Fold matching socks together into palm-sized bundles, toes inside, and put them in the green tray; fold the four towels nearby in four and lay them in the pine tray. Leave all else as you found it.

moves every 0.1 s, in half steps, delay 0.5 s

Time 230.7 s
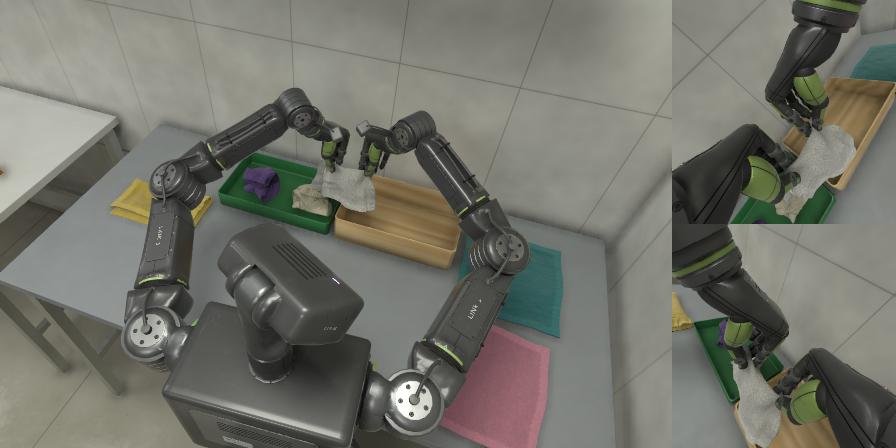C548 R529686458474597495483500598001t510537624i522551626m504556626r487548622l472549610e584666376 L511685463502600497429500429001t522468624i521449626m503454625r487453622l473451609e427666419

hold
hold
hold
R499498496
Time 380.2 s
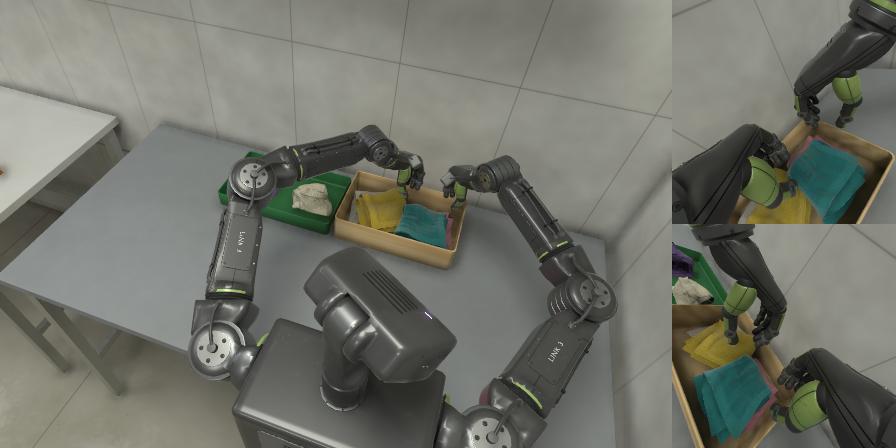C548 R582705452497600505484494599031t515524624i521569626m504570625r487570621l472573609e617673357 L556703461519598490433506426032t515476625i521430625m504430626r488430621l473428610e464657410

R487478446496512501500m500504499 L441478461500490508500
R487480448497512503500 L442478463502492508500r500499500
R488480451497510503500 L446478463502492506500
R489482455496508501500 L451482468500492506500
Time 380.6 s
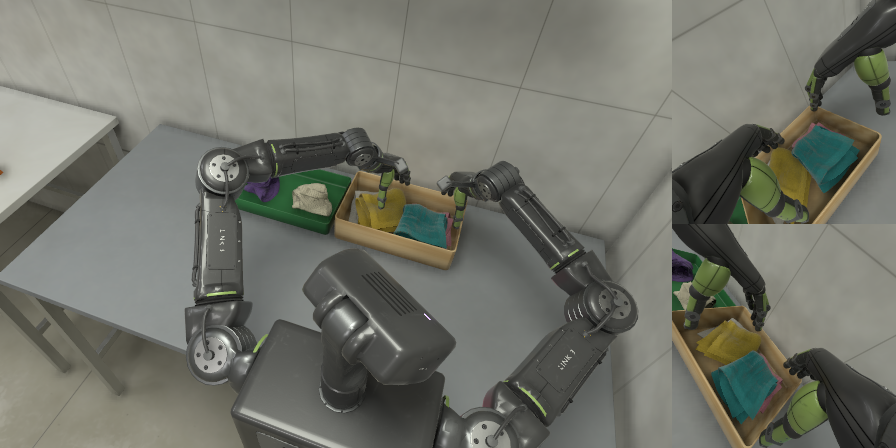C548 R579700442495600504493495600095t515492624i521603625m504601626r487601623l472601604e622670352 L543698453516598493438505422096t515508624i521397625m504396625r488396622l472401605e452647406

R488484460498508501500 L454484471500494506500e468482474
R492486463498508501500 L459484474500494506500
R493486467498506501500 L464486475499494504500
R492488471498506501500 L469488478501496504500e472504489
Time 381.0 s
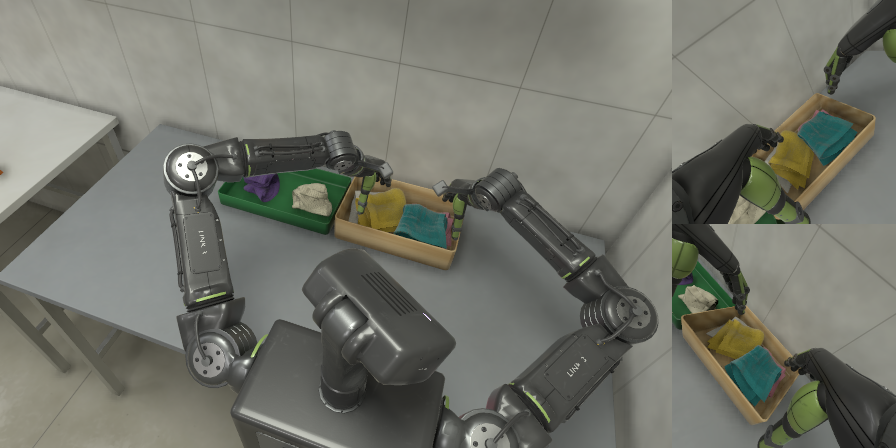C548 R576696430494600503502498600096t515488623i521606624m504606625r487607622l472601604e625666346 L530694445512599496443503418096t515513623i521394624m504394625r488393622l472396602e441640399

R493490477498504501500 L474490482501496504500e474512497
R496494487498502501500 L485492490e486510502
hold
hold
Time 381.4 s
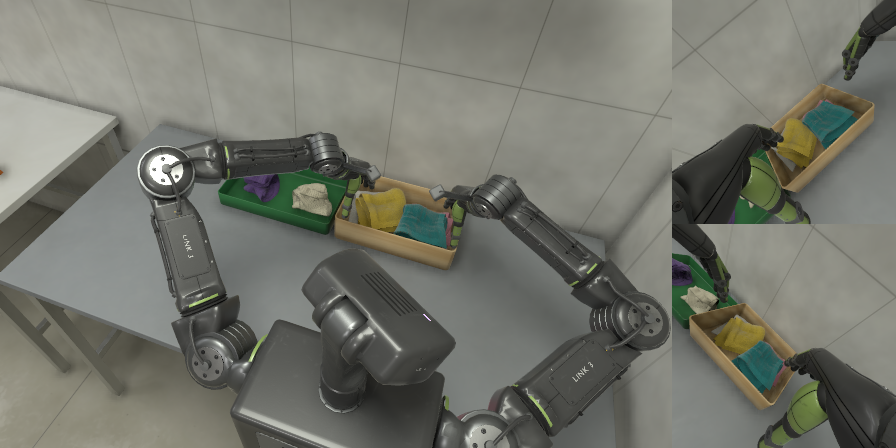C548 R574693422494600502508499600096t515488623i521606624m504607625r487607622l472601604e627664342 L521691440508600496448501415096t515513623i521394624m504394625r488393622l472396602e433636394

hold
hold
hold
hold
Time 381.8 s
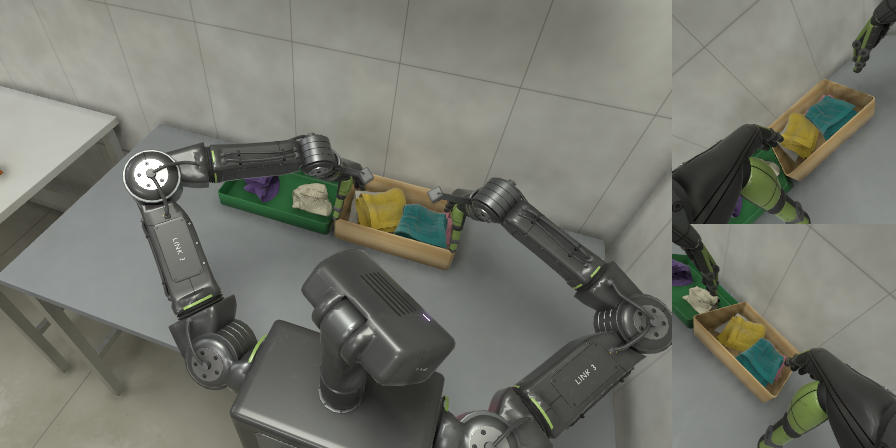C548 R573691418493600501511500599096t515488623i521606624m504607625r487607622l472601604e628663341 L516689437506600497450501413096t515513623i521394624m504394625r488393622l472396602e428637392

hold
hold
hold
hold
